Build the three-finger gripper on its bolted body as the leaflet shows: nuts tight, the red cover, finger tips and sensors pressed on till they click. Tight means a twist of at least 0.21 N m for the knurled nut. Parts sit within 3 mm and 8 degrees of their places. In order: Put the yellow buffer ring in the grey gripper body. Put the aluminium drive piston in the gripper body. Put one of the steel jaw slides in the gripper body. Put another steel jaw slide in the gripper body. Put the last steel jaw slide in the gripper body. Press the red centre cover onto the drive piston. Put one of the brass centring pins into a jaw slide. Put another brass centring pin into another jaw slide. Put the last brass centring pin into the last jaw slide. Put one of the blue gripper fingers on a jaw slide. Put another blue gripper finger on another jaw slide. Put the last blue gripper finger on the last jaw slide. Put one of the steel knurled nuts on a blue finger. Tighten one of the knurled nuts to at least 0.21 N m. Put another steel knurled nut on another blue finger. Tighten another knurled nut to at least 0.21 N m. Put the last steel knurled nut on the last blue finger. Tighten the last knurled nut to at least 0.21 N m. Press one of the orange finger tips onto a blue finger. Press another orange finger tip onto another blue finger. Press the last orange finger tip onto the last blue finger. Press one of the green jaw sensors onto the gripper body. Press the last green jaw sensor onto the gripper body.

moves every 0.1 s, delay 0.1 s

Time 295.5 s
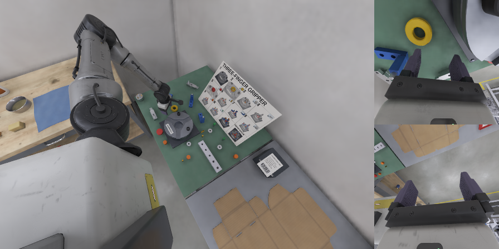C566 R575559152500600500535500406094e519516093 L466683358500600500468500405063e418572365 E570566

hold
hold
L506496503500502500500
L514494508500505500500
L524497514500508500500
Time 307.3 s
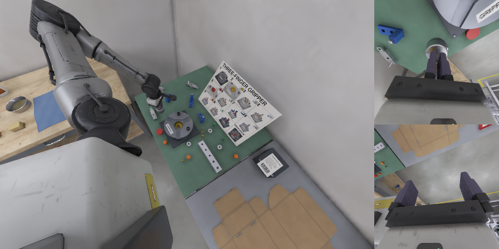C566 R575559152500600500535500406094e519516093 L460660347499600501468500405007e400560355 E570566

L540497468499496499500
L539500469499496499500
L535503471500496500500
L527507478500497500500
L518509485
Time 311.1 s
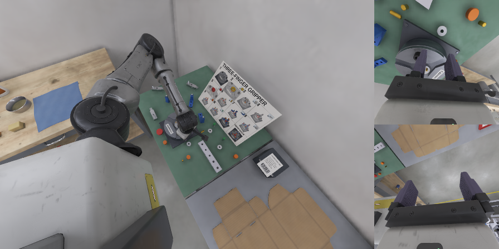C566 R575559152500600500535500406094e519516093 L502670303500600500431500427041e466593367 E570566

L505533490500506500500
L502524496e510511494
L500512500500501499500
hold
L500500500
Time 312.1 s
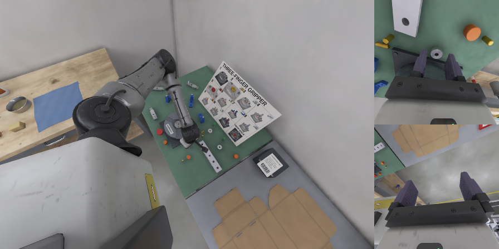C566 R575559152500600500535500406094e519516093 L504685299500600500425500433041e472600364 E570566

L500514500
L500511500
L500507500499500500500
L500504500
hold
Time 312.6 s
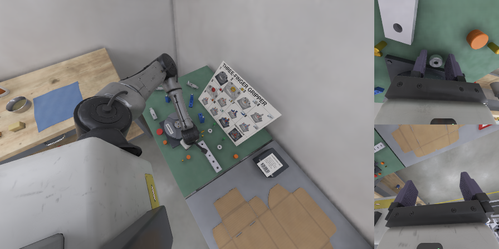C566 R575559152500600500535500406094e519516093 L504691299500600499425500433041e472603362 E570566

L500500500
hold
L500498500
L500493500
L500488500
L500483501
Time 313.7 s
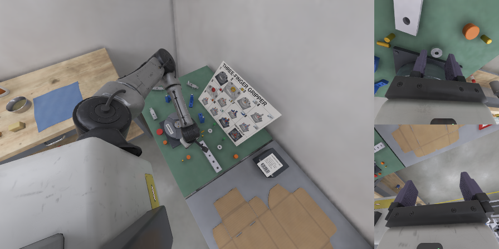C566 R575559152500600500535500406094e519516093 L504683299500600500425500433041e471600364 E570566

L500489500500500500497
L499477502500500500497e497486506
L495468510500498500500
L490465519500496501500
L483471530500493501500
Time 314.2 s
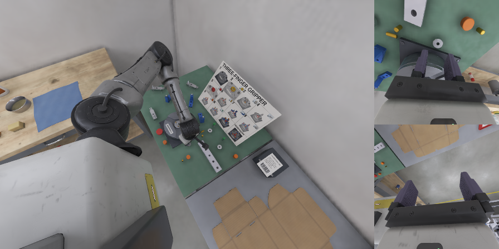C566 R575559152500600500535500406094e518516093 L502671302500600500427500432038e468594367 E570566

L478479539500491500500
L474487544500491500500
L474492546500490500500
L475496546500490500500
L475498546500490500500
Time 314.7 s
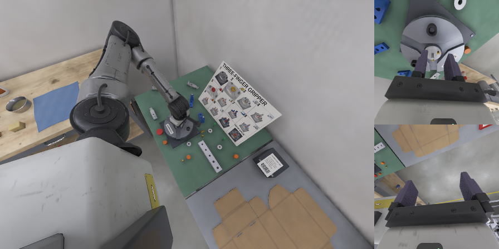C566 R575559152500600500535500406094e519516093 L488662327500600500441500419038e431576369 E570566

L474500546500490500500
L474501546500490500500
L474502545500490500500e464486487
L474503545500490500500e470490487
L475505546500490500500e475493488
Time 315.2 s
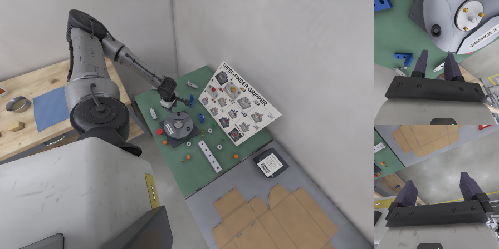C566 R575559152500600500535500406094e518516093 L475663349500600499456499410038e413568363 E570566

L475506546501490500500
L475507546501490501500
L474507545500490501500
L475508545500490500500
L475510545501490500500
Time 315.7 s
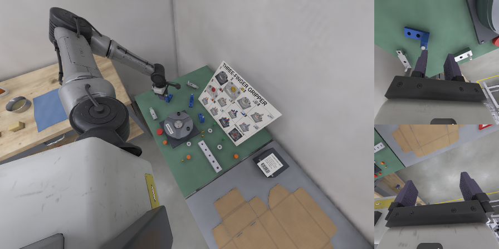C566 R575559152500600500535500406094e518516093 L460666374500600499474499404038e404564358 E570566

L475511545501490500500e501503501
L475512544500491500500e504507503
L477513542500491500500
L479514539501492500500
L483514530501494500500
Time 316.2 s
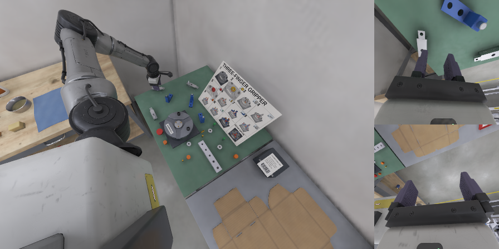C566 R575559152500600500535500406094e519516093 L447673398500600499492499400038e406566359 E570566

L488512520500495500500
L495507509
L499502503
hold
hold
L500510500501500501500
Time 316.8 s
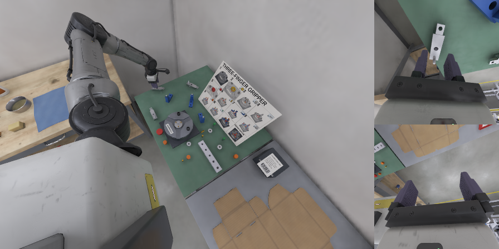C566 R575559152500600500535500406094e519516093 L442677406500600499497499400038e412569362 E570566

L500520501
L501524500
L500522500
L499516500
L500509500
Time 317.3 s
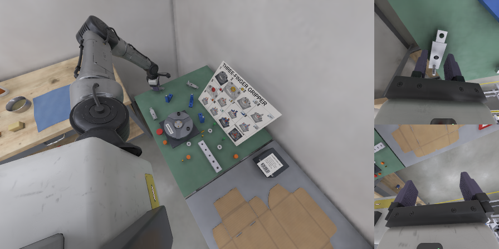C566 R575559152500600500535500406094e518516093 L442687406499600500497500400038e420573366 E570566

L500504500
hold
L500500500
hold
L500500500500500500473
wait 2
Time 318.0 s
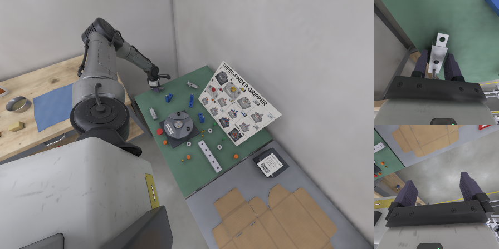C566 R575559152500600500535500406094e519516093 L442689406499600500497500400037e422574366 E570566

hold
hold
hold
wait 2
L501489499
L502477496500501500500
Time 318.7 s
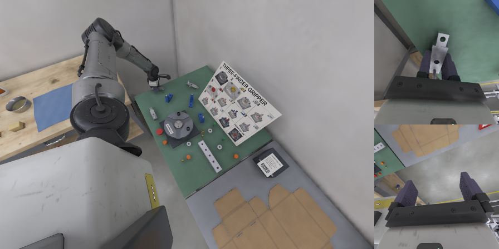C566 R575559152500600500535500406094e519516093 L443688405499600500497500400026e420573366 E570566

Re501500500 L504468488500503500500e472480490
L509463478500504499500
L513466468500506500500
L516472460500508500500
L519479455499508500500
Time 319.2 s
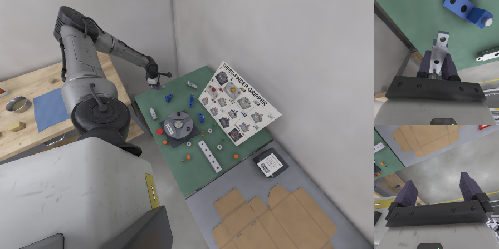C566 R575559152500600500535500406094e519516093 L447672394499600501489501401026e408565360 E570566

L519484454499508500500
L520488453499509500500e492496495
L520491452499510500500e495500497
L520494451500509500500
L520496451500509500500
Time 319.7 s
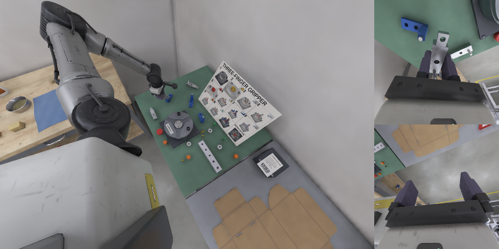C566 R575559152500600500535500406094e519517093 L459664366499600501471501404026e403560357 E570566

L520499451499509500500
L520503452499509500500
L518506454499509500500
L517509458500508500500
L513511468500506500500
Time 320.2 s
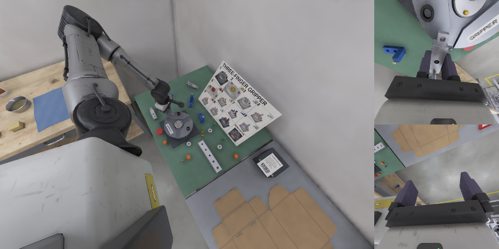C566 R575559152500600500535500406094e519516093 L470667340499600501455501411026e413567363 E570566

L508511479499504500500
L503507490
L501502497500501500500
hold
hold
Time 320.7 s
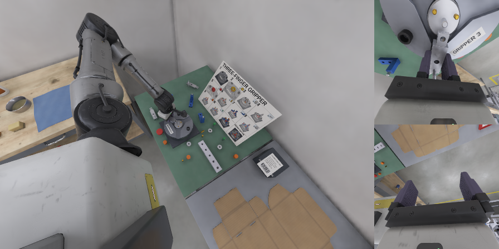C566 R575559152500600500535500406094e519516093 L472670334499600501452500412026e419571366 E570566

L500500501495500503500
L500502502491500505500
L501502502493500503500
L500502501
L501501501
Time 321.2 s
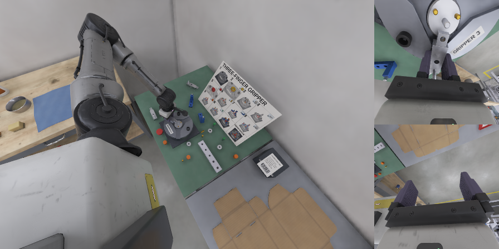C566 R575559152500600500535500406094e519516093 L472672335495599491452490413026e420571366 E570566

L501500502501500500500
L501500501505500498500
L500502500508500496500
L500504500506500496500
L500505500503500498500
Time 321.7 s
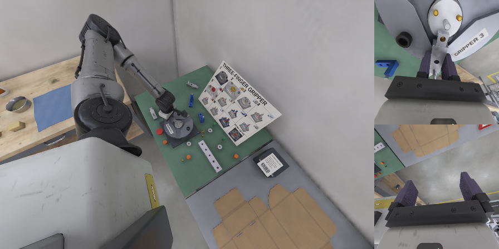C566 R575559152500600500535500406094e519516093 L473673335498600499452498412026e421572366 E570566

hold
hold
hold
L500500500500500500510
hold
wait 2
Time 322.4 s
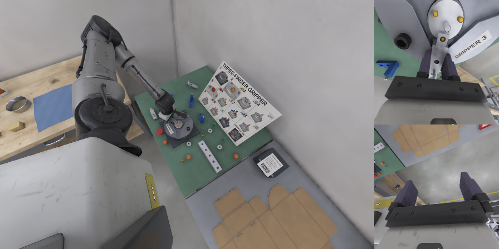C566 R575559152500600500535500406094e519516093 L473674335499600501452500412026e422573366 E570566

hold
hold
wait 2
L499489501500500500503
L497478501500501500500
L490470505500505500500e472481490
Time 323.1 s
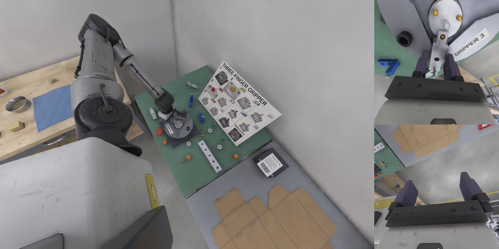C566 R575559152500600500535500406094e519516093 L472671335499600501452500413036e420572366 E570566

L483468509500510500500e462478483
L471480515500515500500
L463496519499520500500
L461511520499521500500
L463520520500520500500
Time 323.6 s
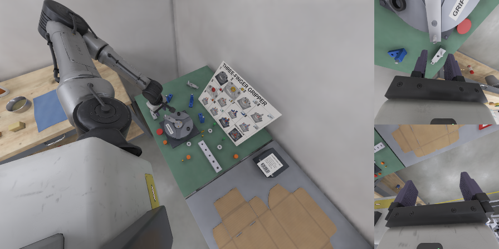C566 R575559152500600500535500406094e519517093 L456663343500600500428500431039e401558356 E570566

L467526517500518500500
L472528514500516500500
L481525510500511500500
L489520506500506500500
L494511503500503500500
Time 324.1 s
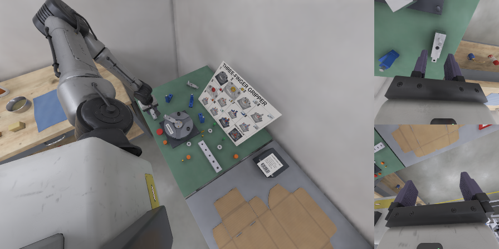C566 R575559152500600500535500406094e519516093 L443676350500600500413500451039e404559358 E570566

hold
hold
hold
L501510500
L501520501
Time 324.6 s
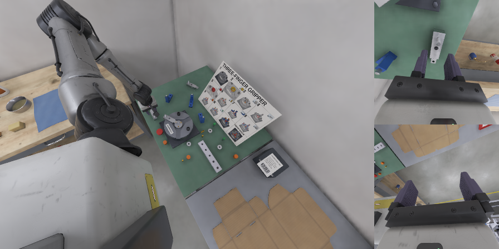C566 R575559152500600500535500406094e519516093 L442679350500600500412500452039e406560359 E570566

L501524500
L500522500
L500516500
L500509500
L499504500
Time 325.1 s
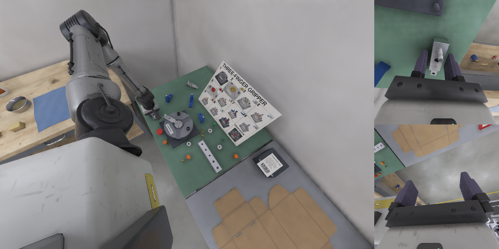C566 R575559152500600500535500406094e519516093 L443689350500600500412500452039e413568363 E570566

hold
hold
L501500500500500500473
hold
L500500500
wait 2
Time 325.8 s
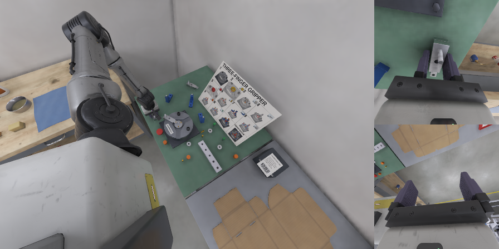C566 R575559152500600500535500406094e519516093 L443689350500600500412500452027e413568363 E570566

hold
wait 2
R500498500 L500497500
R500491500e499491500 L500491500e500491500
R500483500e500482500 L500482500e501482500
R500478500e500477500 L500477501e500477500
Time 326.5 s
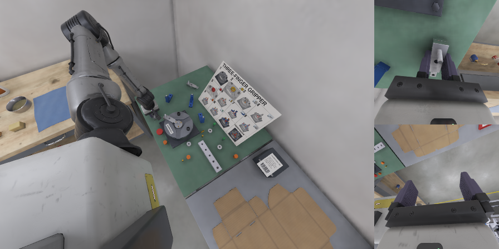C566 R575556152500600500535500406094e518513093 L442687350500600500412500452026e413564363 E570566

R500478500e500478500 L500475501e498476499
R500480500e500479500 L500478500e500478500
R500486501e501485500 L500485500e501485501
Re501494500
hold
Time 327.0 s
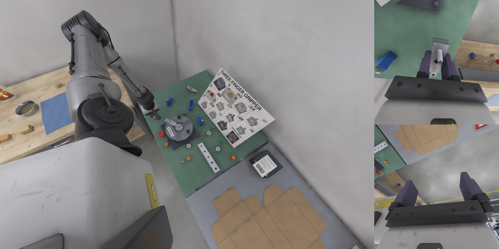C566 R576560156500600500534500406094e519517098 L446690356500600500412500453026e417568369 E570566

hold
hold
hold
L501488498500501500500
L504477496500502500500
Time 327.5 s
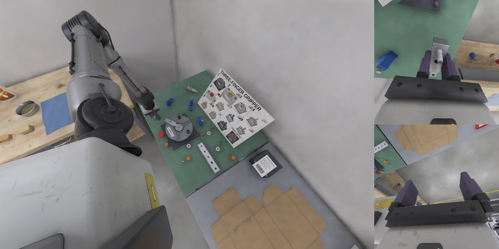C566 R576560156500600500534500406094e519518098 L446690355500600500412500453026e416569369 E570566

L510470491501503500500
L518468484500505500500
L527471476500508500500
L532477471500510500500
L535484468500511499500
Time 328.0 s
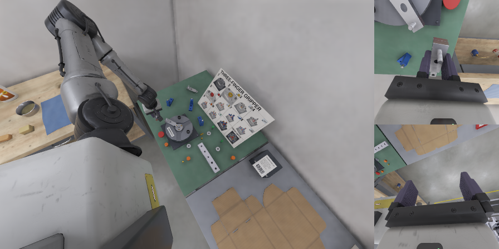C566 R576560156500600500534500406094e519518098 L455675347500600501407500463026e411562366 E570566

L536490467500511500500
L536495466500511500500
L537499466499511500500
L537505467499512500500
L536510468500511500500e551537509
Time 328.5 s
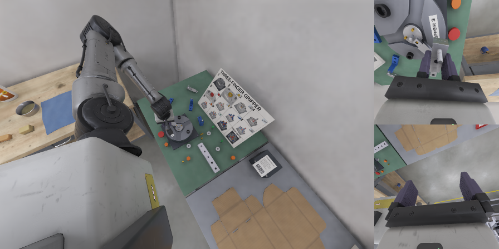C566 R576560156500600500534500406094e519518098 L475671328500600500401500483026e425574372 E570566

L532516470500510499500
L527520475500509499500
L517522484500506500500
L509519492
L503511498
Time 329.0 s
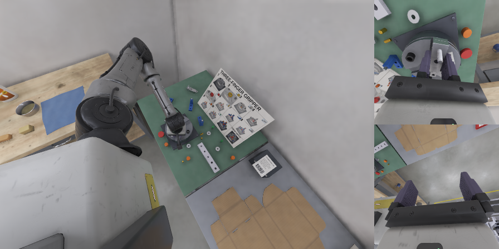C566 R576560156500600500534500406094e519518098 L489682315500600501400500499026e449593374 E570566

hold
R500500500
hold
L500499500500500499500
L500501500499501494500
L500503501499501490500
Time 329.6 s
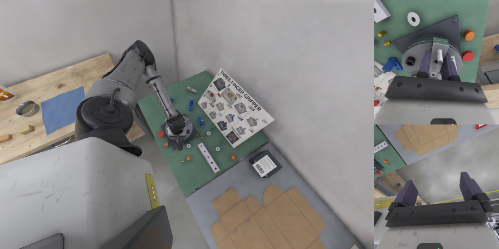C566 R576560156500600500534500406094e519518098 L490684315501600501400501499026e451595373 E570566

L500503501499500493500
L500502500
L500501500
L498500500500500501500
L499500500500500505500
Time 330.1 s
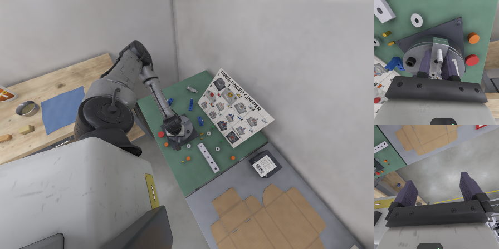C566 R576560156500600500534500406094e519518098 L490686315510599499401510499026e448595373 E570566

L501502500500500509500
L501504500500500507500
L501505501500500504500
L500503501
hold
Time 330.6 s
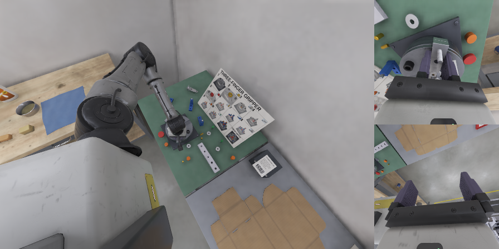C566 R576560156500600500534500406094e519518098 L490688315500600499400500499026e452597373 E570566

hold
L500500500500500500510
hold
hold
hold
hold
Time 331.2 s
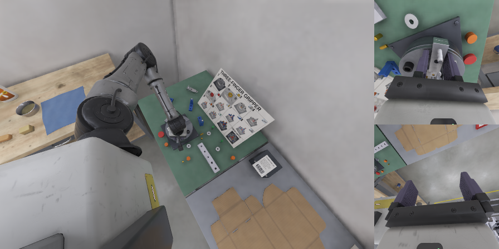C566 R576560156500600500534500406094e519518098 L490688315500600499400500499036e452597373 E570566

hold
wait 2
L500489502500500500503
L501478506500499500500
L504476520500494500500
L507480535500490500500
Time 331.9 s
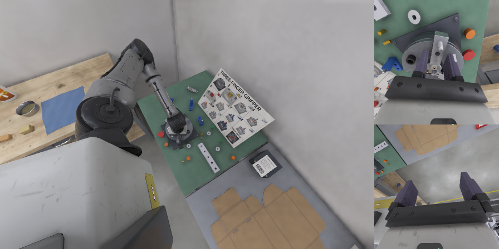C566 R576560156500600500534500406094e519518098 L491681319500600499400500495039e448591374 E570566

L510486546500487500500
L511493550500486500500
L511499551501485500500
L511502551501485500500
L511503551500486500500
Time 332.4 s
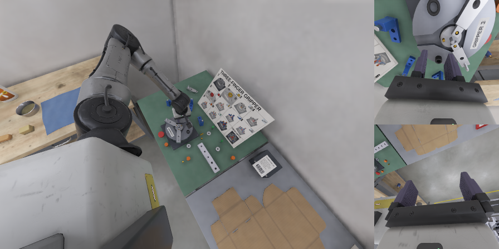C566 R576560156500600500534500406094e519518098 L496678346500600499405500469039e438582375 E570566

L511504552500486500500
L511506552501485500500
L511507551501485500500
L511508550500486500500
L510509550500486500500e515503502
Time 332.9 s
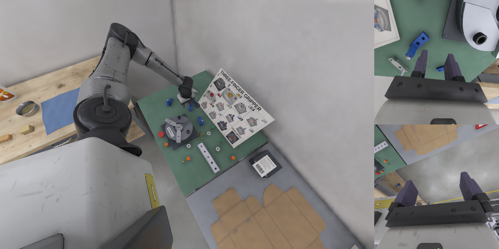C566 R576560156500600500534500406094e519518098 L502681375500600499417499444039e440582375 E570566

L511509550501485500500
L512509551501485500500
L510511550501486500500
L510512550501486500500
L510512548500486500500
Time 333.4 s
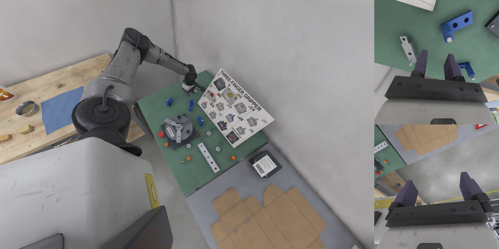C566 R576560156500600500534500406094e519518098 L508686400500600500434500425039e449585375 E570566

L509512544500488500500
L507511534501490500500
L505509524501493500500
L502506512
hold
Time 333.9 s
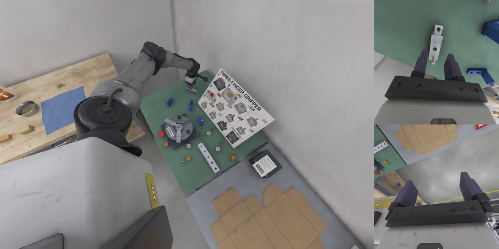C566 R576560156500600500534500406094e519518098 L512691419500600499449500414039e464596372 E570566

hold
hold
L499510501501499501500
L499520501
L499524499
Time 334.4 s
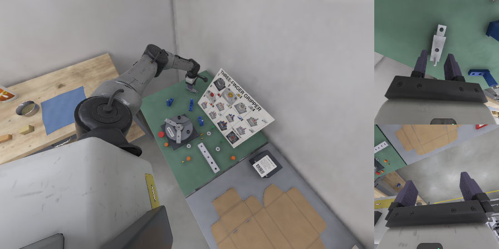C566 R576560156500600500534500406094e519518098 L511696420499600500450500414039e468601370 E570566

L500522500
L500516501
L500510500
hold
L500501500
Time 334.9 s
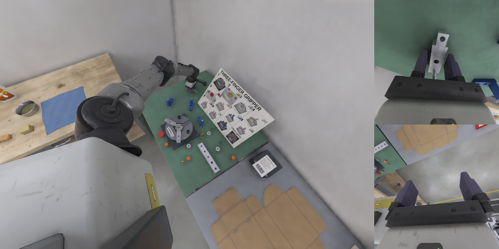C566 R576560156500600500534500406094e519518098 L511703420499600500449500414039e473608366 E570566

hold
hold
L500500500500500500473
hold
hold
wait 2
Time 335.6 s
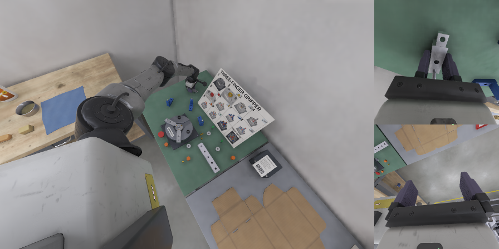C566 R576560156500600500534500406094e519518098 L511703420499600500449500414026e473608366 E570566

hold
hold
hold
L500489499
L500478497500502500500e483473513
L499467493500507500500
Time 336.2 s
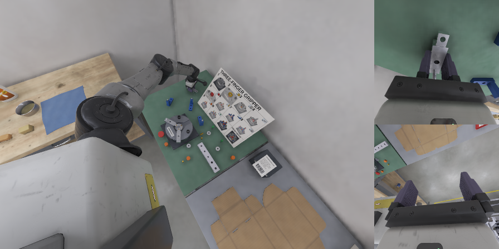C566 R576560156500600500534500406094e519518098 L511701419499600501449500414026e471606368 E570566

L499461485499512500500
L497463475499518500500
L497468469500524500500
L497475463500528500500
L497481460499530500500
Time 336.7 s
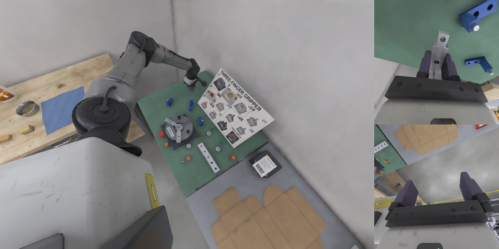C566 R576560156500600500534500406094e519518098 L510683407499600501424500435026e455588375 E570566

L497487459499531500500
L497490459499531500500
L497493458499532500500
L497496458500532500500
L496499458500532500500
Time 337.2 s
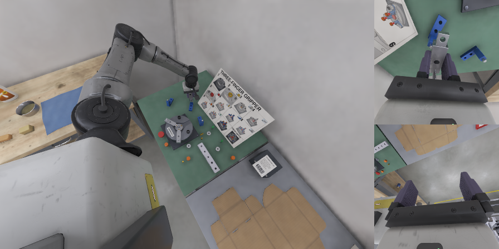C566 R576560156500600500534500406094e519518098 L508678384499600501401500489026e444582375 E570566

L497500458500532500500
L496502458499531500500e501500500
L496503458499531500500e505502500
L497504458500531500500e506505500
L496506458500531500500e510506500
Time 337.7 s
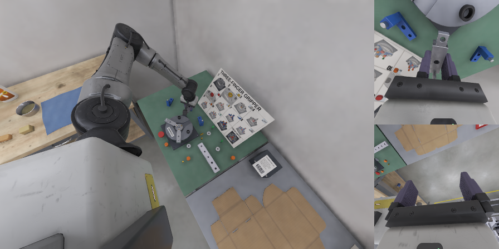C566 R576561156500600500534500406094e519518098 L506679361500600501412499548026e443582375 E570566

L496508460499530500500
L497508464500527500500
L498508471500522500500
L498506480499515500500
L499503491500508500500
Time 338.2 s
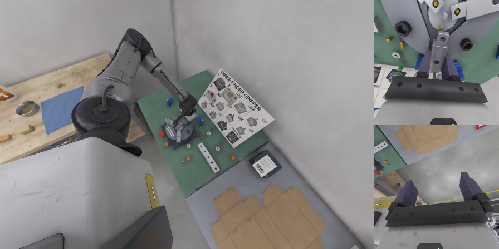C566 R576560156500600500534500406094e519518098 L504684341500600501447500585026e450587375 E570566

hold
L500499500
hold
L500499500500499501500
L500501501504499503500
L500503501508500505500
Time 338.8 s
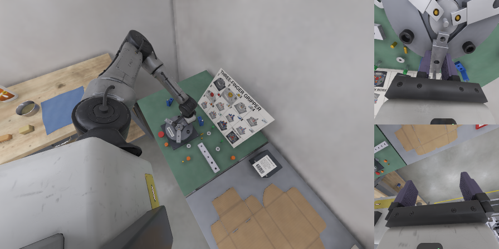C566 R576560156500600500534500406094e519518098 L504684340499600502449498586026e451587375 E570566

L500504500507500504500
L500503499
L500501499
L501500499499500499500
L501500499495500497500
